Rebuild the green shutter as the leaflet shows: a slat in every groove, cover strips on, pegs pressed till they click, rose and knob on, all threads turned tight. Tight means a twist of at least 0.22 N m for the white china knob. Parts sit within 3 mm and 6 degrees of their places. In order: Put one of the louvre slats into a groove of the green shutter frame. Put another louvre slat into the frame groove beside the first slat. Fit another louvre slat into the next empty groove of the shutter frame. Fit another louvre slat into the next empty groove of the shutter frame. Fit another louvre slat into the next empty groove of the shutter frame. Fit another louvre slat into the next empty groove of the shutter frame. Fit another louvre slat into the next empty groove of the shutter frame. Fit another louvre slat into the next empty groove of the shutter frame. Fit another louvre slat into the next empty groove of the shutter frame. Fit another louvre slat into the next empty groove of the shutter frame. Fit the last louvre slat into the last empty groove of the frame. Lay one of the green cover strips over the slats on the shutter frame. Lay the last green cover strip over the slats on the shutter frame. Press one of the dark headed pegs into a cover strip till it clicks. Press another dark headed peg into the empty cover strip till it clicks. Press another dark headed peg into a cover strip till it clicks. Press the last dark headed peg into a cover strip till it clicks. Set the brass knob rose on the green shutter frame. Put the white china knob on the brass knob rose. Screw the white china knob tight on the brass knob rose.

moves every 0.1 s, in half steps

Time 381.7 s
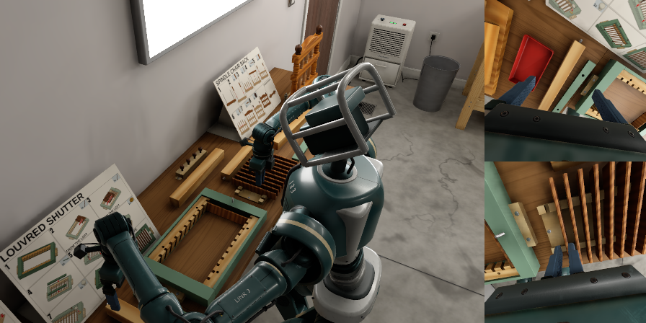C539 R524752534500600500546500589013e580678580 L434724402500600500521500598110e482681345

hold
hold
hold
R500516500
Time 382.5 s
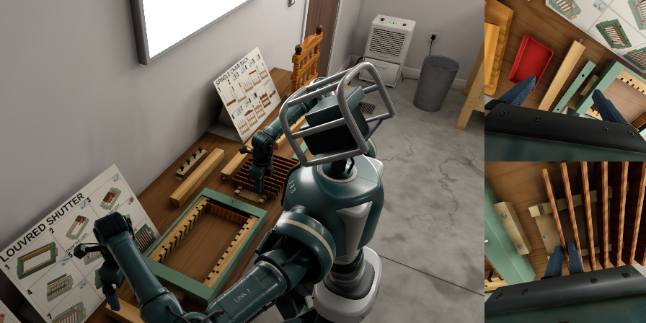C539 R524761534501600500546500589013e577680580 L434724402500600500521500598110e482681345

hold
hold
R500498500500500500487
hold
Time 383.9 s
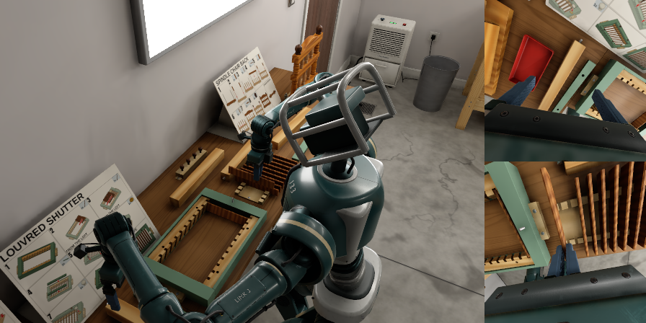C539 R520742528496600491547510588006e580675579 L434724402500600500521500598110e482681345

R442486429468500517500e472498499
R441496427467500519500e470508498
R442502429467500519500
R442508429469500518500
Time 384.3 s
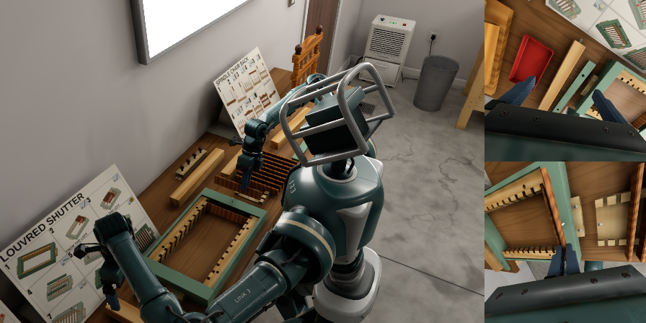C539 R509741514485594470544533583006e573676579 L434724402500600500521500598110e482681345

R448524435473500518500
R459544443482502516500
R473550462490504512500
R485544481497502506500e478514496
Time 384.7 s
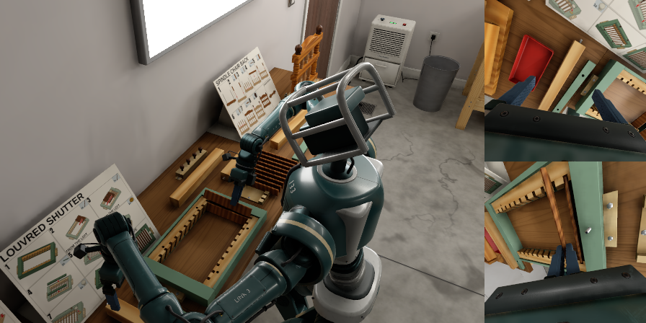C539 R500749501475587457540549577006e564683577 L434724402500600500521500598110e482681345

R495526494e487506496
R499510498501500502500
hold
R502500499
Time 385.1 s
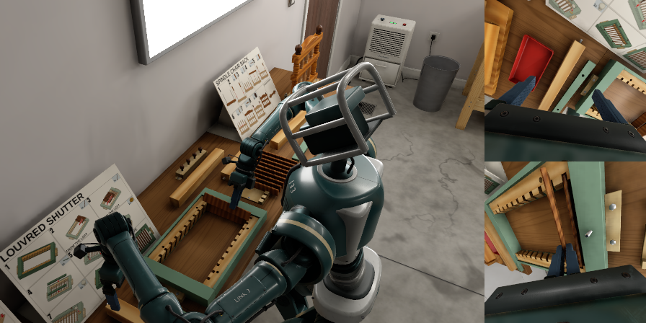C539 R500752501474587458540550577006e563684577 L434724402500600500521500598110e482681345

hold
hold
R498508496
R498514492
R499518489499500498500
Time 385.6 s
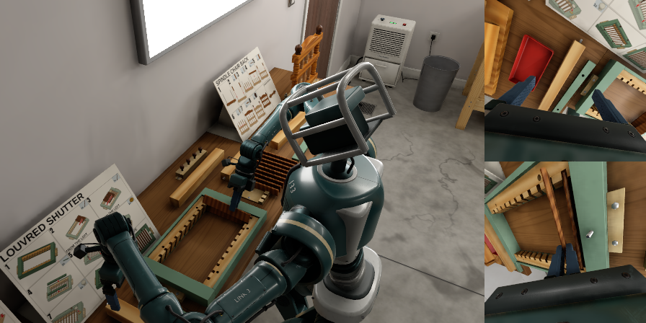C539 R499754500474587458540550577006e562684577 L434724402500600500521500598110e482681345

R499518489
R494522489498498496500
R491526487497496495500
R490530485
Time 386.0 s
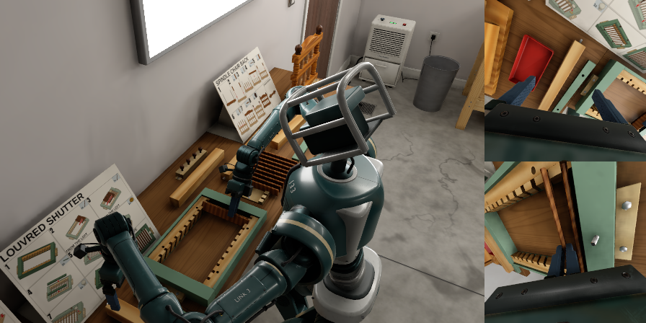C539 R498759497477587456540550577006e558687575 L434724402500600500521500598110e482681345

R491528487499500498500
R496516493
R499506498
R500500500
hold
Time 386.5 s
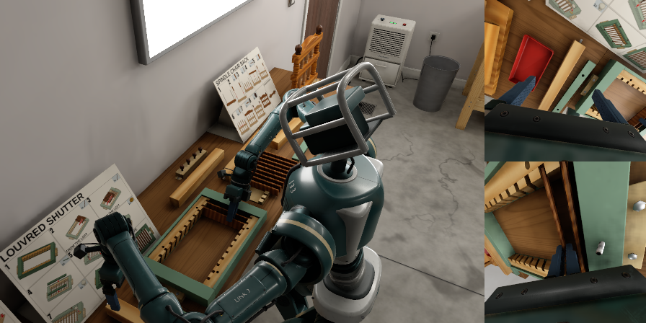C539 R497762495477587456540550577006e555689574 L434724402500600500521500598110e482681345

R500500500500500500510
R500500500500500500507
hold
hold
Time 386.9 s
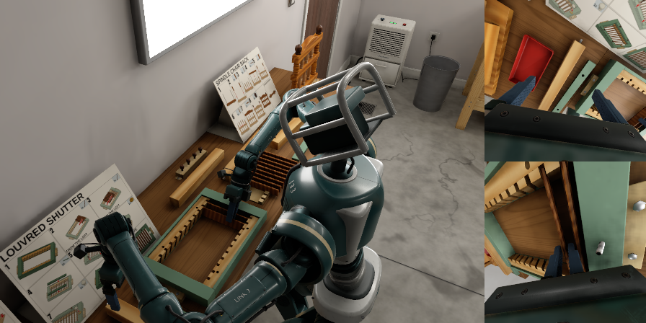C539 R497762495478587456540550577013e555689574 L434724402500600500521500598110e482681345

R501496502
R505478509
R509458518
R515442528502500499500
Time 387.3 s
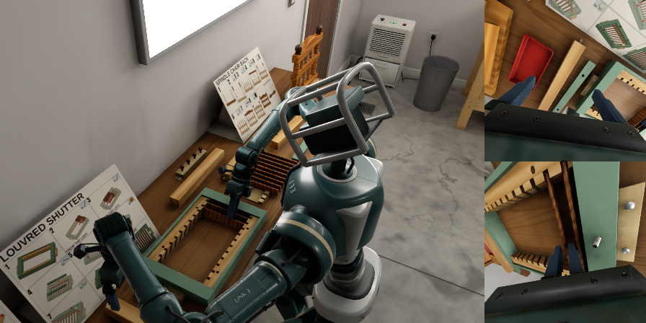C539 R498757497477587456540550577013e558687575 L434724402500600500521500598110e482681345

R525436539505500497500e548460513
R540458558516500492500e551460512
R555484575524500485500e556470512
R561498583527500483500
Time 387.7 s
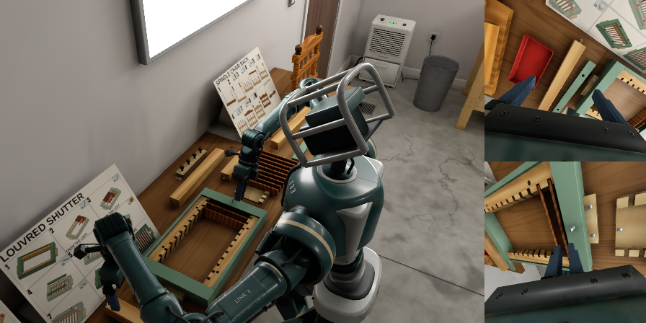C539 R506748510482592466543539582013e569680578 L434724402500600500521500598110e482681345

R561500583529500482500
R562502585531500482500
R562502585530500484500
R560508579528500485500
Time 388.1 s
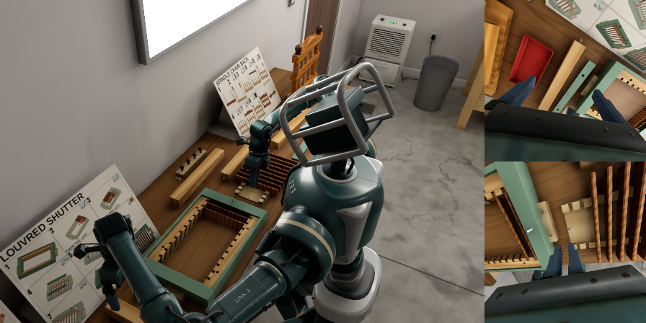C539 R517748526492598484546518587013e581678580 L434724402500600500521500598110e482681345

R551514572526500484500e534498500
R533526546517500489500
R517532523509500495500
R506522508
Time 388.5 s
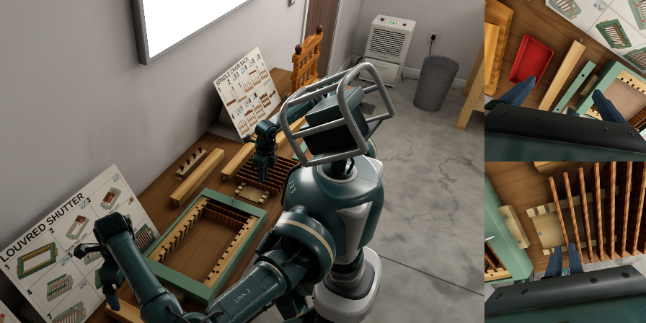C539 R527752539500600499547501588013e587679580 L434724402500600500521500598110e482681345

R502508504502500499500
hold
hold
R500514500
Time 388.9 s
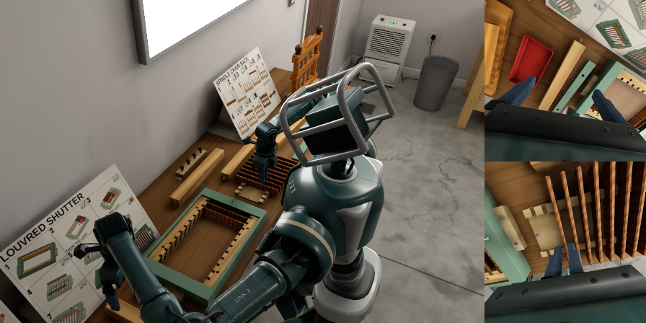C539 R527753539501600500547500588013e586679580 L434724402500600500521500598110e482681345

R500530500
R500534500
R500528500
R500518500
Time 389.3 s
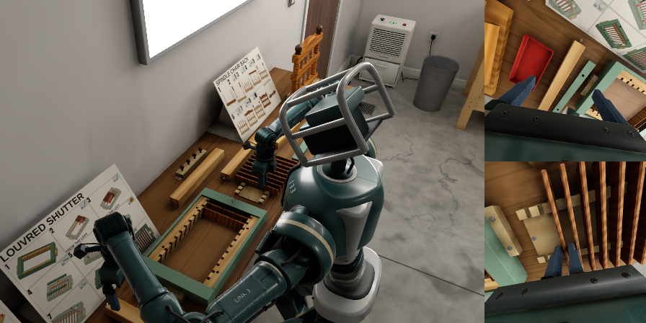C539 R527760539501600500547500588013e585682581 L434724402500600500521500598110e482681345

hold
R500500500502500499500
R500498500502500499487
hold
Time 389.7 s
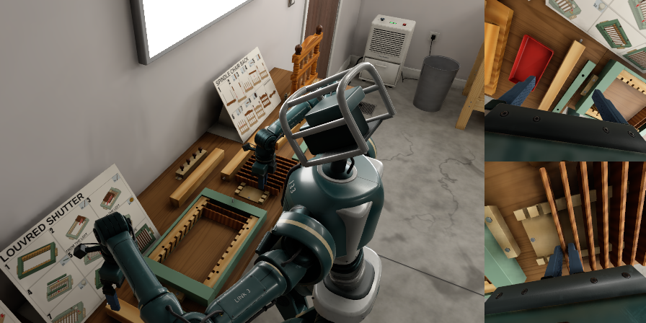C539 R527761539501600501546499589013e584682581 L434724402500600500521500598110e482681345

hold
hold
hold
hold
R500478500
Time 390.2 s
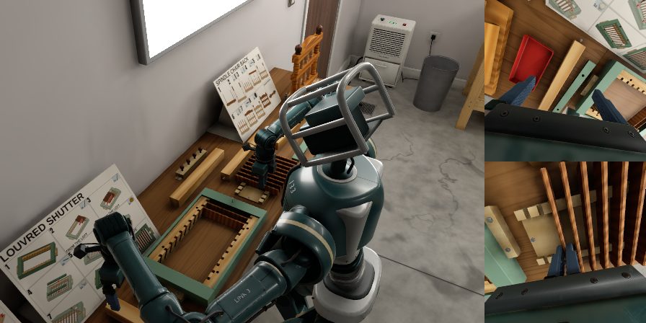C539 R527761539501600501546499589006e584682581 L434724402500600500521500598110e482681345

R499452498
R497430495498500501500
R491422487495500503500e509470495
R472432463488500506500e489470497
